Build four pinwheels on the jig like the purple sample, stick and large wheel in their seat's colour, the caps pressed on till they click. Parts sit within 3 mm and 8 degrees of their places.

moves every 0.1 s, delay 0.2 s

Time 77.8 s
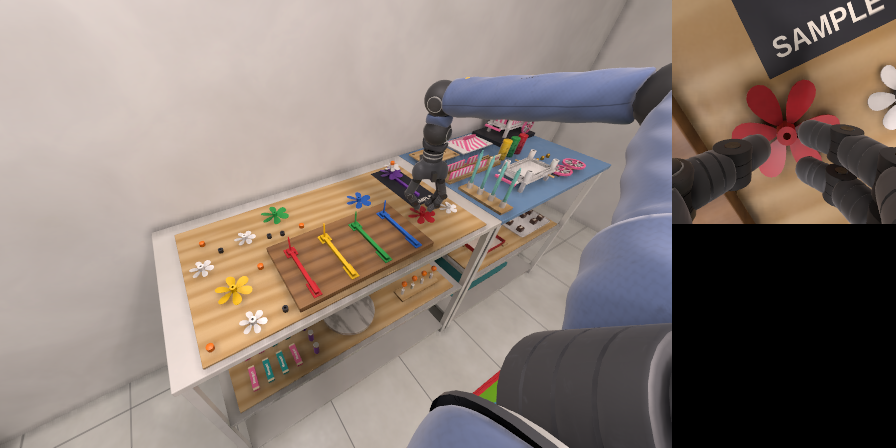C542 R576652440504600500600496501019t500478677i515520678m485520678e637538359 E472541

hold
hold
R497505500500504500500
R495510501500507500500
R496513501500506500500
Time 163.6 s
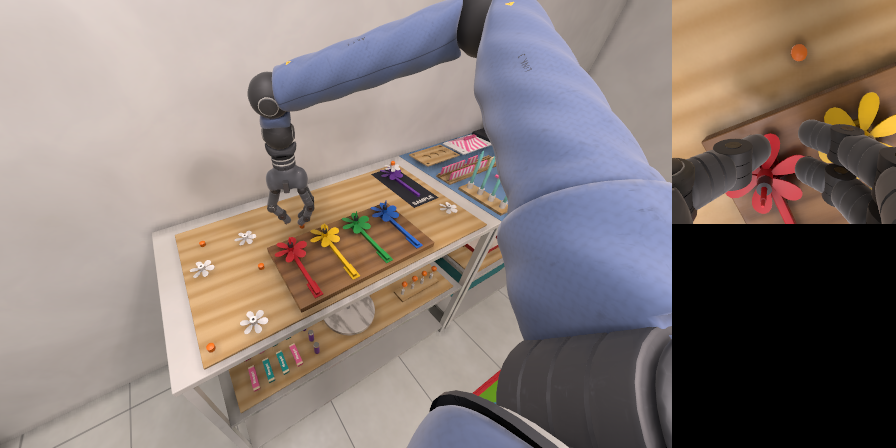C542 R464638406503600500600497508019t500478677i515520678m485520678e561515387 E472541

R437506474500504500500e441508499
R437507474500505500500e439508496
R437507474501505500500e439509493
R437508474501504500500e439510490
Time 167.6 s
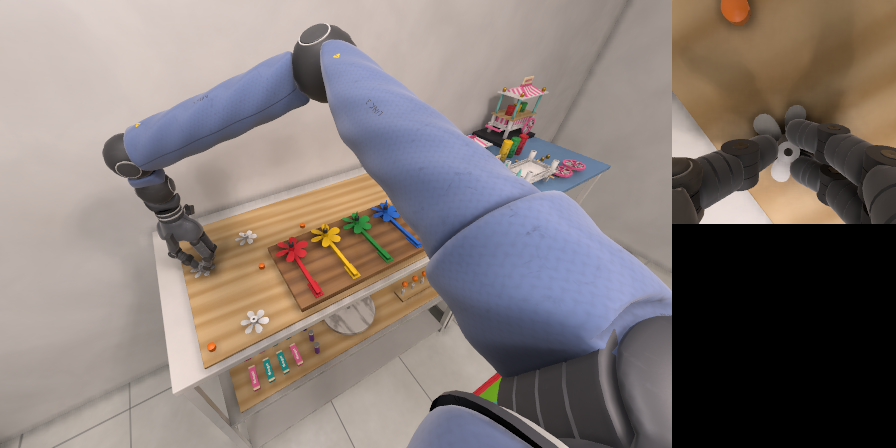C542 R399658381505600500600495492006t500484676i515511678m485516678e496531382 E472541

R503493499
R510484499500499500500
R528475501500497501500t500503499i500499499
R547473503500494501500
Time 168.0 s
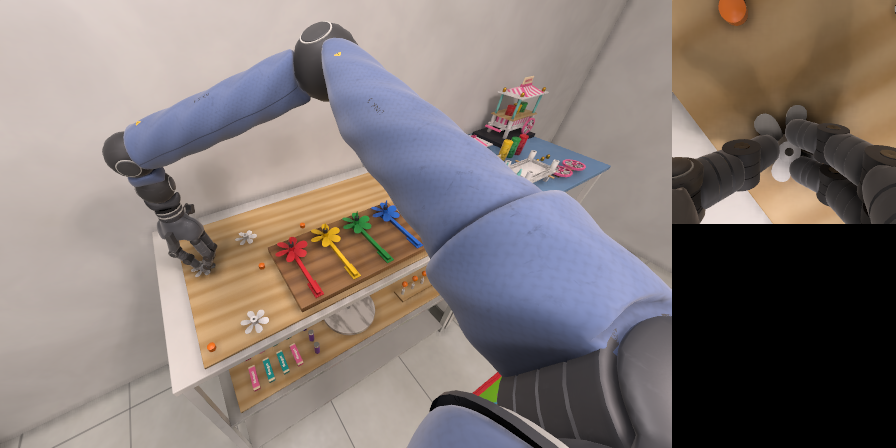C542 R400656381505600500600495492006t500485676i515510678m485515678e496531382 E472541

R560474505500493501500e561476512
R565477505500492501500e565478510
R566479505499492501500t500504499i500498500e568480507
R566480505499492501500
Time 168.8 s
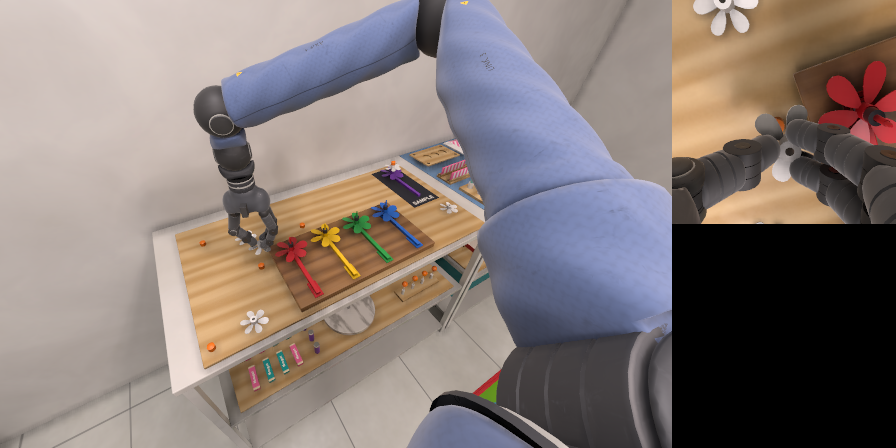C542 R448637384500600501599500512005t500485677i515511678m485516678e545514388 E472541

R534499502499496500500e535498495
R518504501500498499500e518502498
R506505500500499499500e506504500
Rt500503499
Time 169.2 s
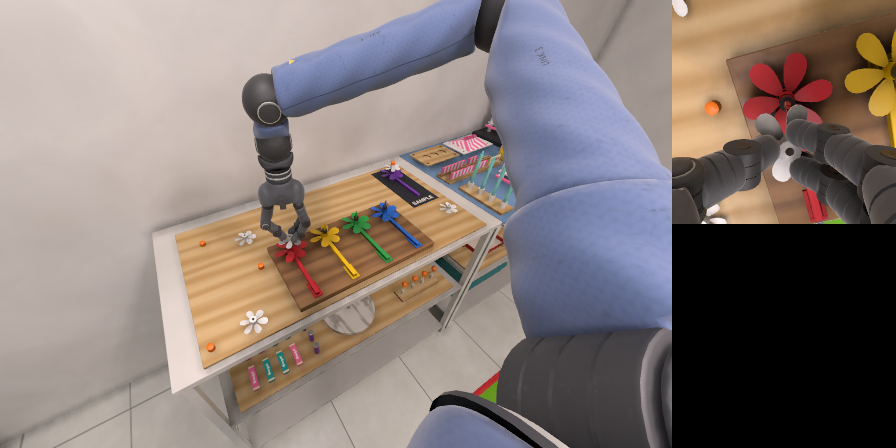C542 R466634386499600500598501520005t500486677i515511678m485515678e568512385 E472541

hold
R500500498
hold
hold
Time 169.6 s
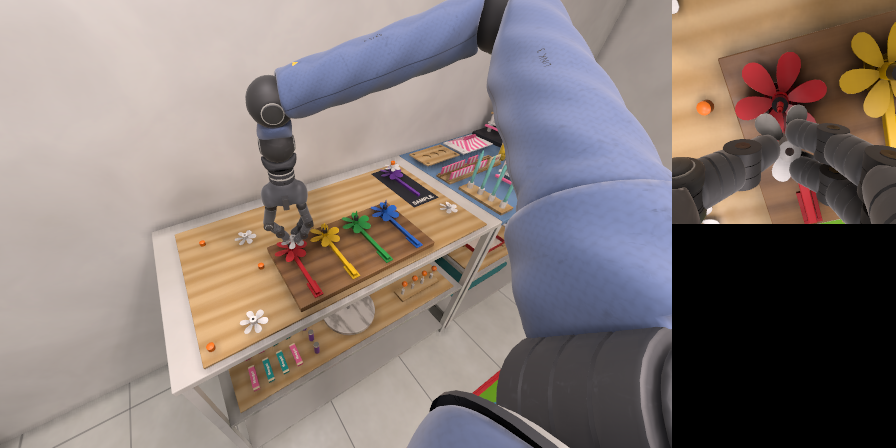C542 R468634386499600500598501520005t500485677i515510678m485515678e570513385 E472541

hold
hold
R499500498
hold
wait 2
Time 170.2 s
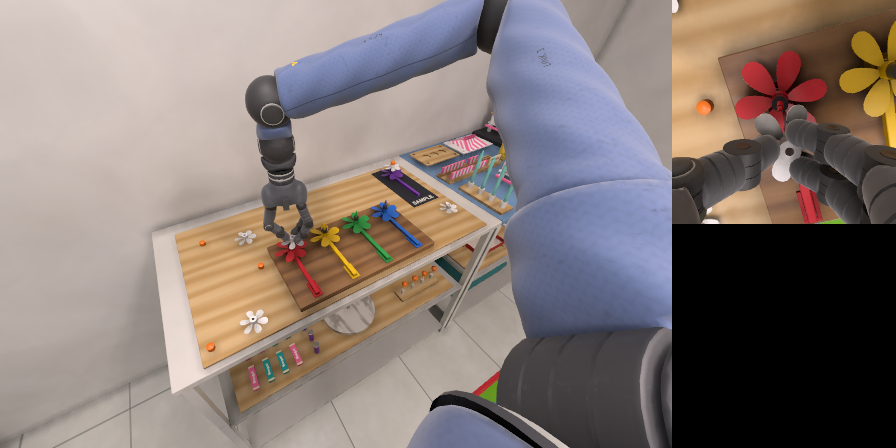C542 R467634386499600500598501520005t500485677i515510678m485515678e570513385 E472541

R495501506
R491501512
R490501514
R492501511
R496503505
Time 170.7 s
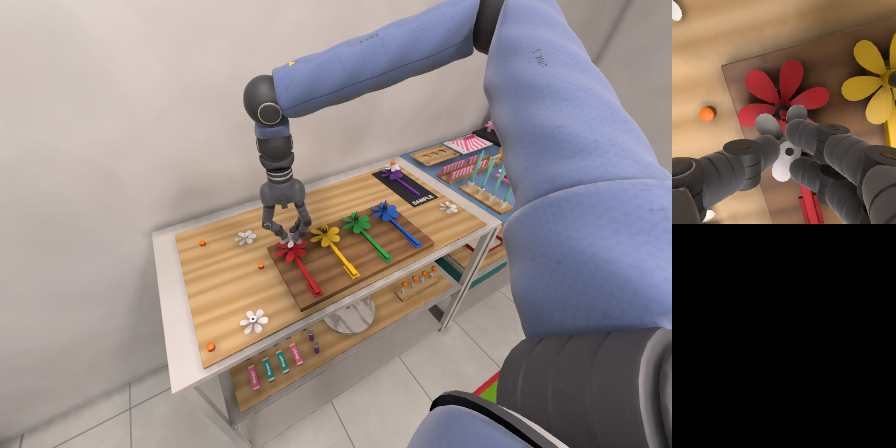C542 R466635388499600500598501520005t500485677i515510678m485515678e568513386 E472541

R499506501
R500509499
R499512499
R499509498
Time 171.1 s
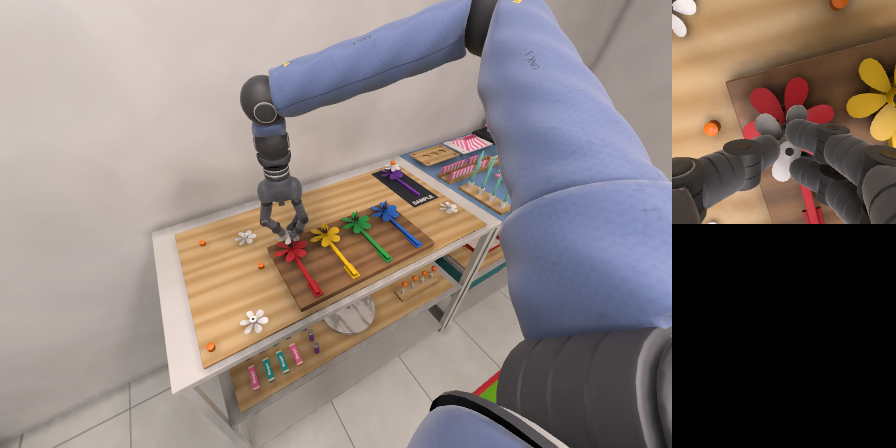C542 R464636392500600500598500520005t500485677i515510678m485515678e566514386 E472541

hold
hold
hold
R500505499
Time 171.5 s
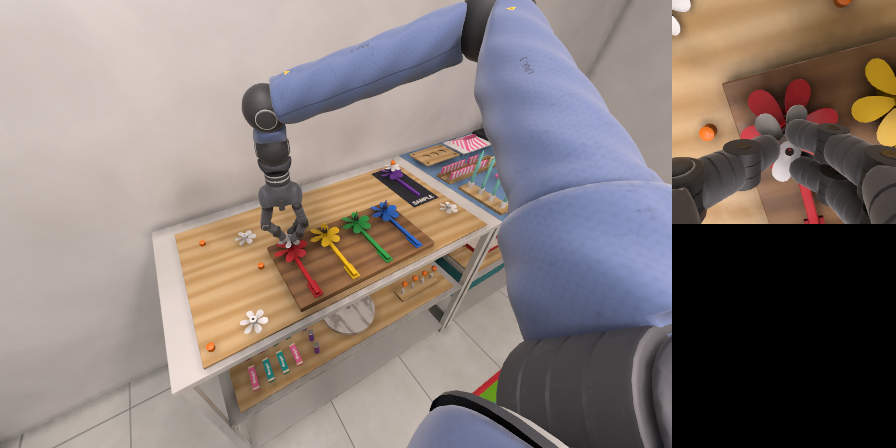C542 R464639391500600500598501520005t500485677i515510678m485515678e565516387 E472541

R500510499
R500509499t500501499i500500499m500499499
Rt500498500i500504500m500501500e499499500
Rt500495500i500507500m500502500
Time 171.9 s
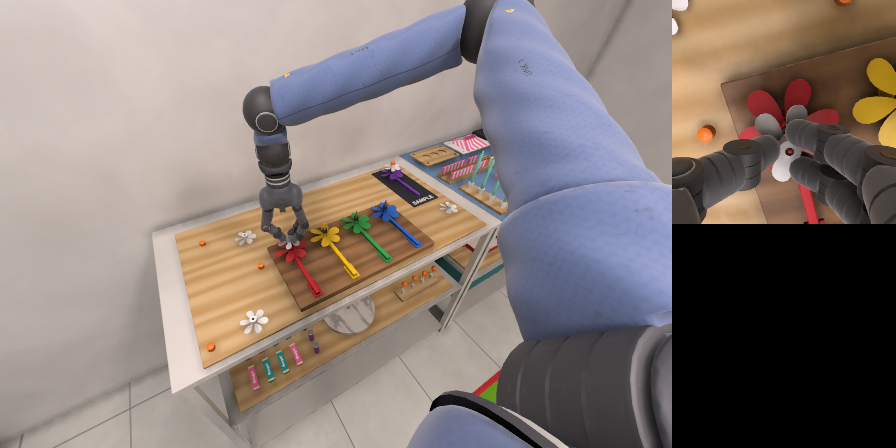C542 R464641392499600500598501520005t500485677i515510678m485515678e565517388 E472541

Ri500508500m500502500
Ri500507500m500502500
R499499499i500503500
R499492499500499500500
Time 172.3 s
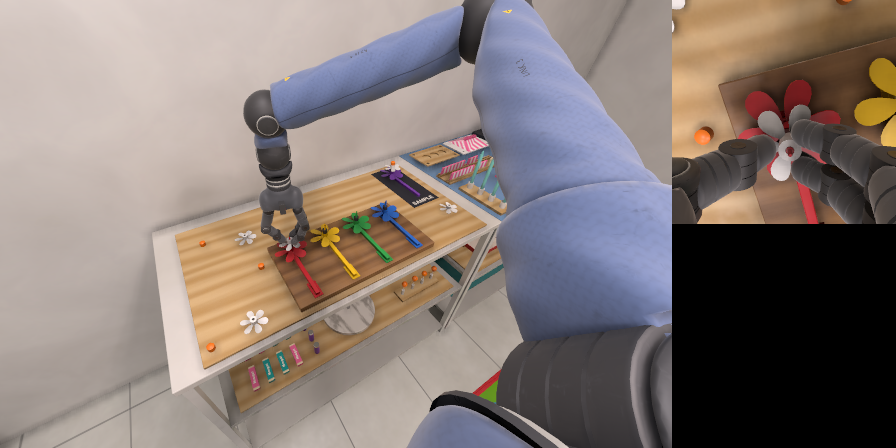C542 R464642392500600500598500520012t500482677i515516678m485517678e565517388 E472541

R500485499500498500500t500497500i500502500m500503500
R501482498500496500500
R501485498500496500500
R500491499500497500500
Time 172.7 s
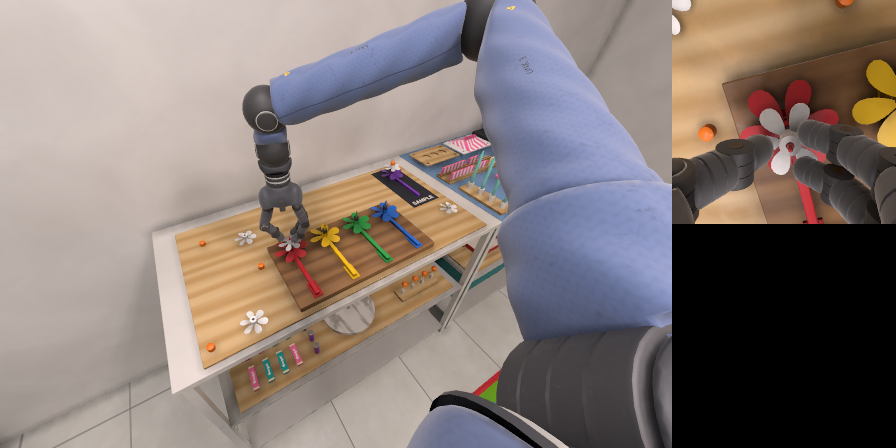C542 R464639392499600500598501522016t500480677i515519678m485519678e565516387 E472541

hold
hold
hold
R499498496
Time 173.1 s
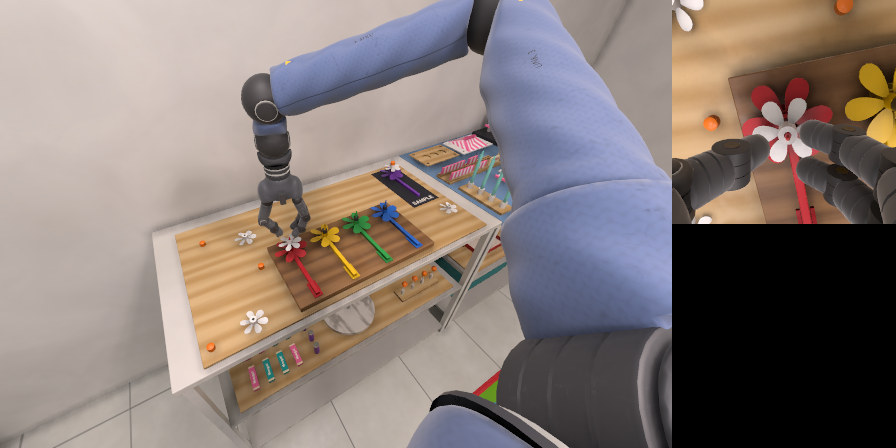C542 R464635392499600500597501526021t500478677i515521678m485521678e566513386 E472541

R497496491500501499500
R493499479501504499500
R488505465501507499500t500501500
R484510451500508499500i500499500m500499500e477502503
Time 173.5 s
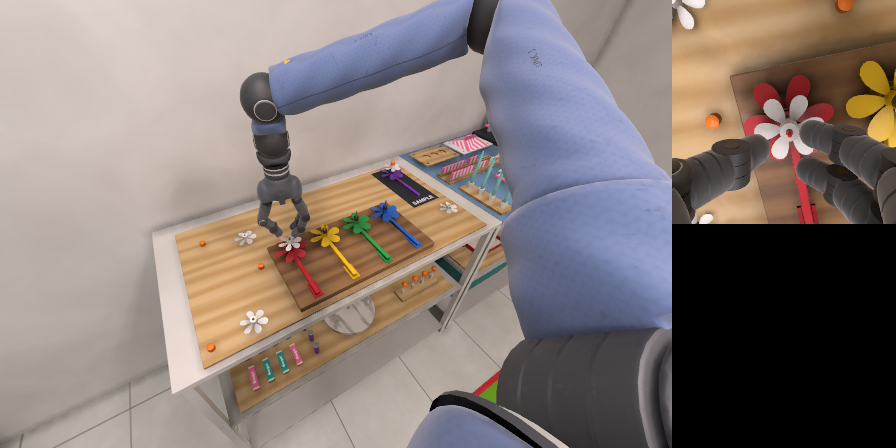C542 R464634390500600500597500525021t500478677i515521678m485521678e566513386 E472541

R482512443500510498500e468501503
R480513440500511498500e462503503
R480514439500510499500
R481515440500510499500
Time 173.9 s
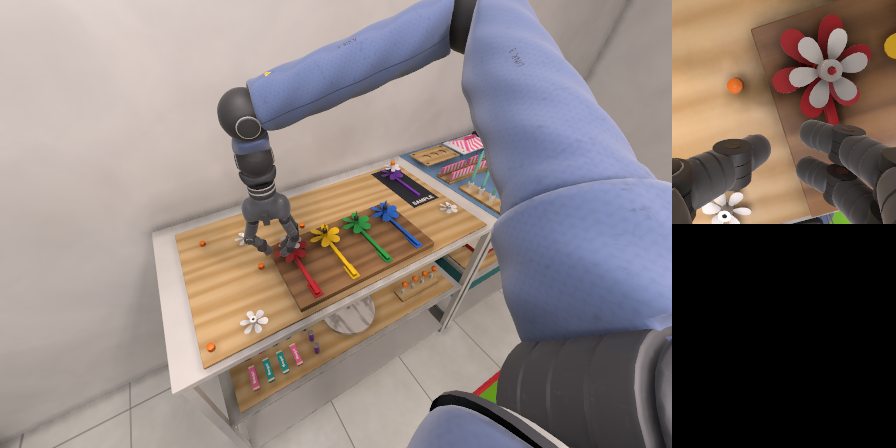C542 R457637372501600501599498514019t500478677i515520678m485520678e555513387 E472541

R482517443500510499500
R485521453500509499500
R488525465499506499500e467516500
R494522479499503499500
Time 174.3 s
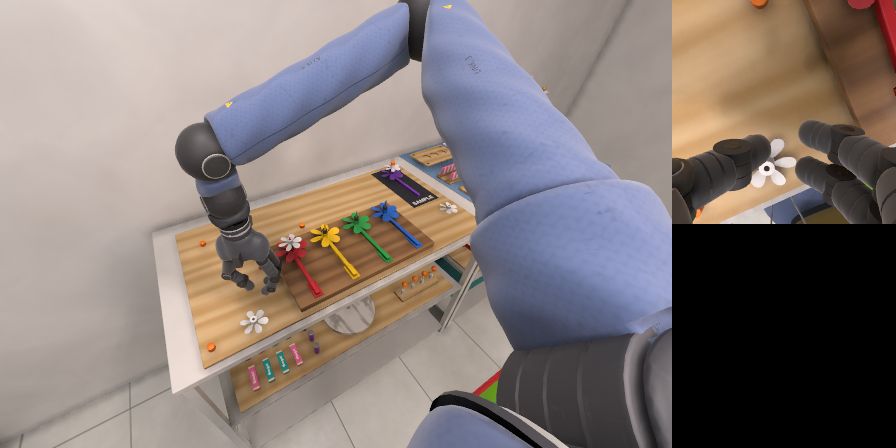C542 R449644347504600501600496498019t500479677i515520678m485520678e536516388 E472541

R498516491
R500509497
hold
hold
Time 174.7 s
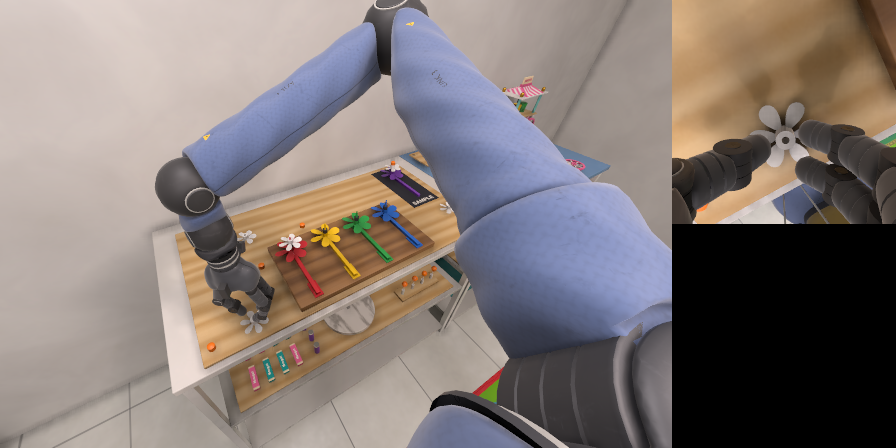C542 R447652338505600500600495492019t500479677i515520678m485520678e525522388 E472541

hold
R499506499500505500500
R499512499500509500500
R499515498
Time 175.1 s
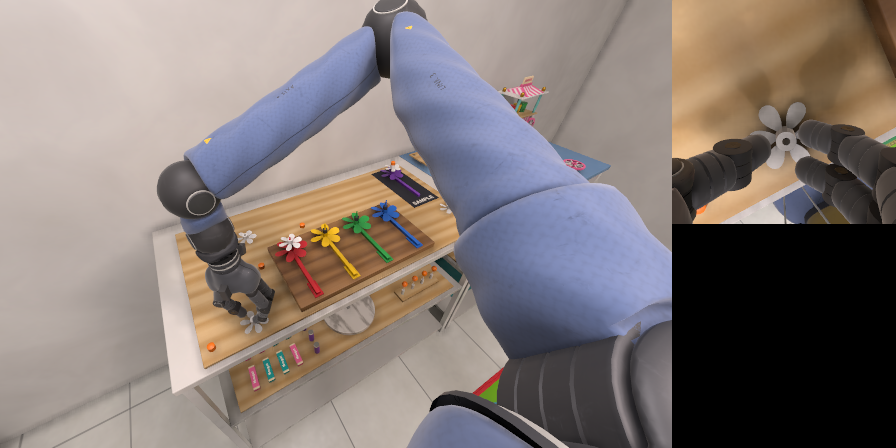C542 R446653338505600500600495492019t500479677i515520678m485520678e525523389 E472541

R500512499
R500507499
hold
Rt500504500i500497500m500497500
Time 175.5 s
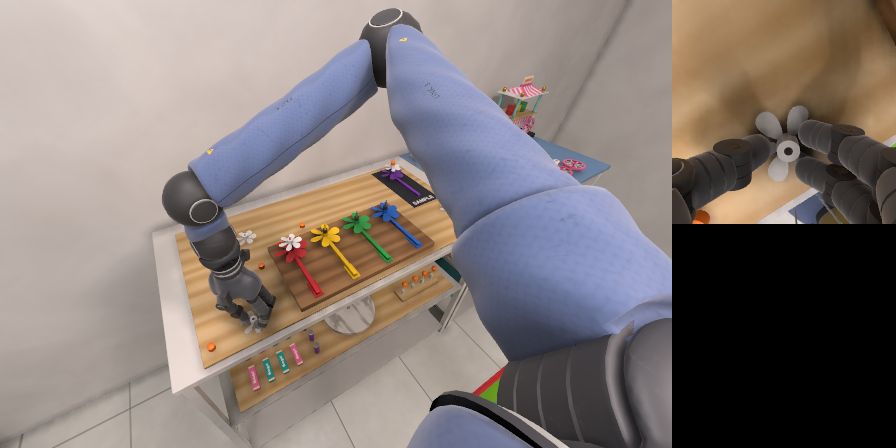C542 R446658337505600499599495485019t500479677i515520678m485520678e524527389 E472541

Rt500505500i500496500m500496500
hold
Rt500505500i500497501m500496501
Rt500505500i500497501m500496501
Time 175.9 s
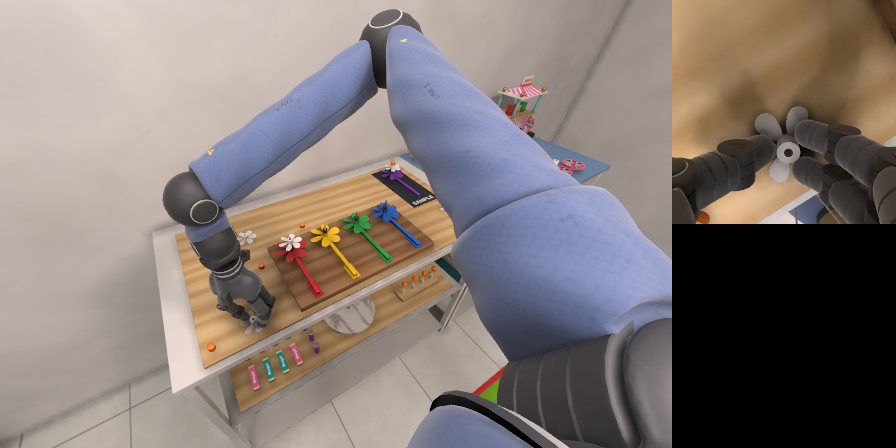C542 R446658338505600499599495485012t500482677i515517677m485517678e524527390 E472541

Ri500496500m500501500
Rt500499500i500495500
Ri500495500
Ri500495500
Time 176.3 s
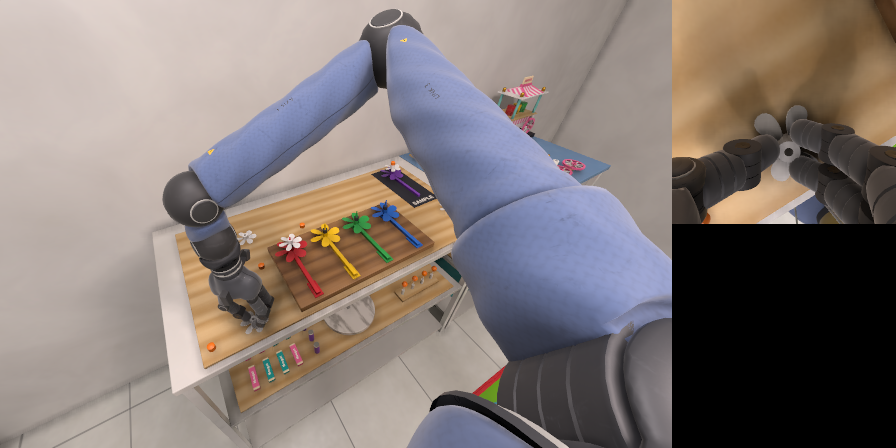C542 R446658338505600499599495485007t500485677i515514678m485515679e524527390 E472541

Rt500501499i500499499
Rt500505498i500497498m500498499
hold
Rt500505499
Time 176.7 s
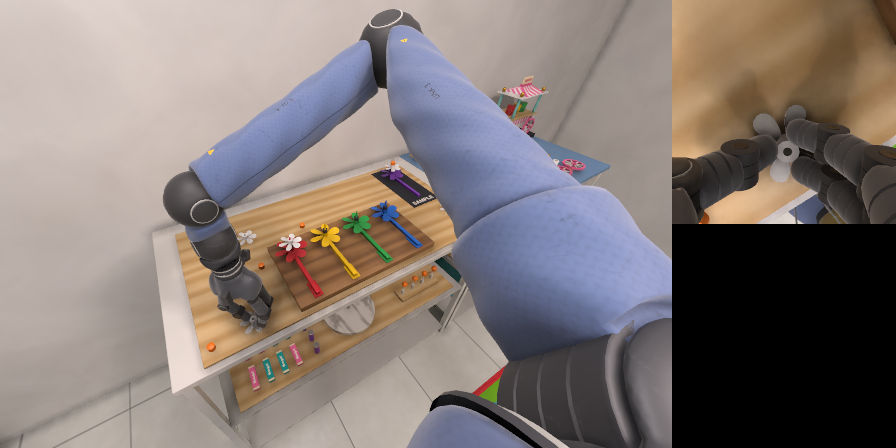C542 R446658338505600499599495485007t500484676i515511678m485516678e524527390 E472541

Rm500498500
hold
hold
hold
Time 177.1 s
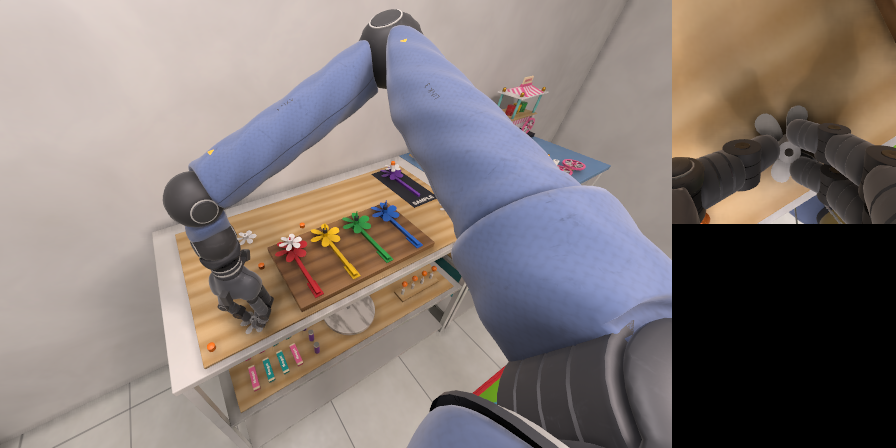C542 R446658338505600499599495485006t500485676i515511678m485516677e524527390 E472541

R501494500
R505485505
R515478519500497501500t500503499
R525476534500494501500e552479501
R533478544500493501500i500498500e562481500
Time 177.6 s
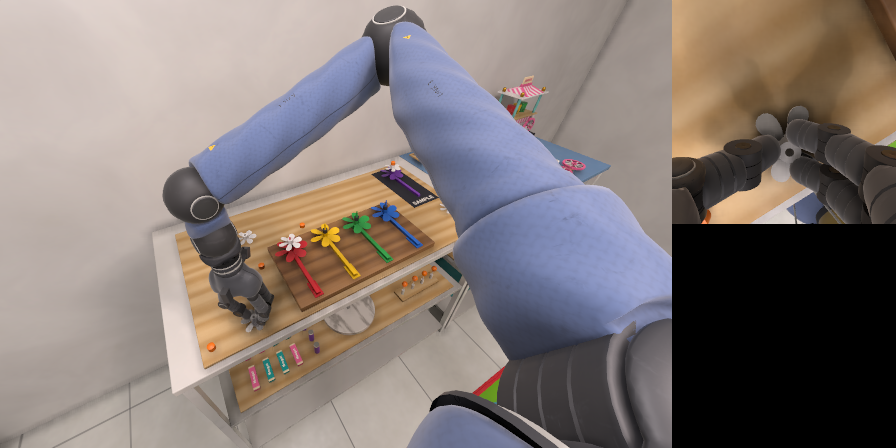C542 R447655339505600499599495485005t500486676i515511678m485516678e527525389 E472541

R536480549500492501500e564485497
R537482551500492501500
R537483550500492500500i500498499m500497499
R536483550501492500500t500504499
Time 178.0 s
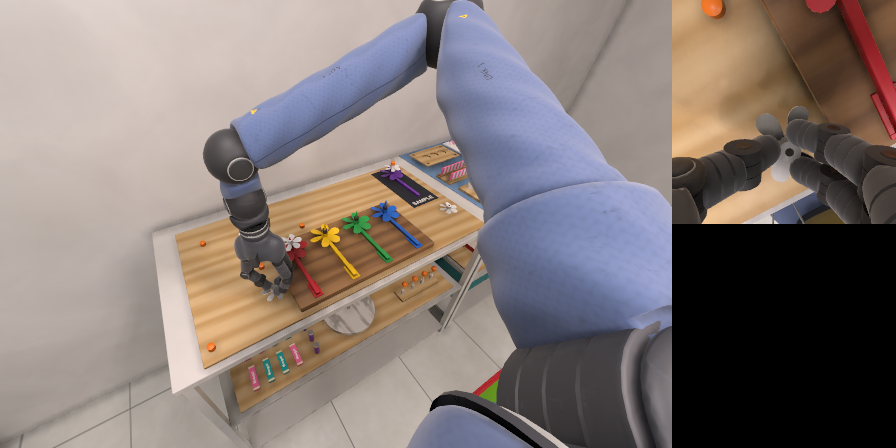C542 R460646356503600500600497495005t500486677i515511678m485516678e551518389 E472541

R536483550501491501500i500497499e554494489
R537483550500491501500i500498499e551494487
R537484549500492501500t500504498e545496487
R533488544501493500500
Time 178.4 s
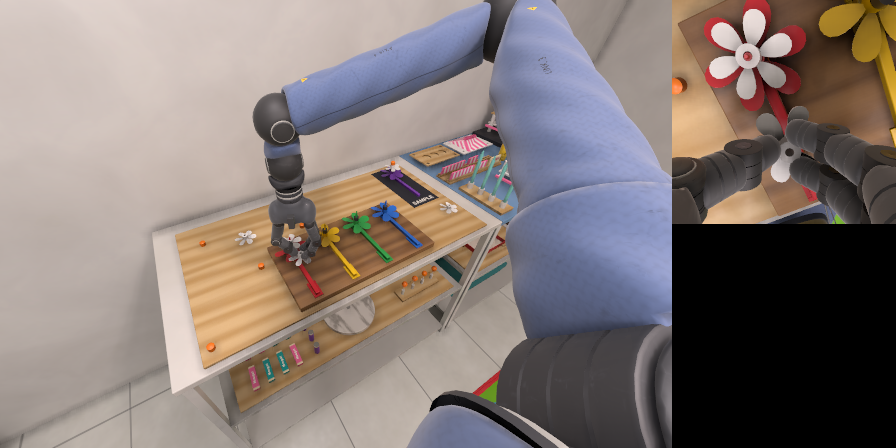C542 R476638378501600500600499507004t500486677i515510678m485515678e576516385 E472541

R527492537501494500500
R517501524501496500500
R509506513
R503505504501499499500t500503499m500496499
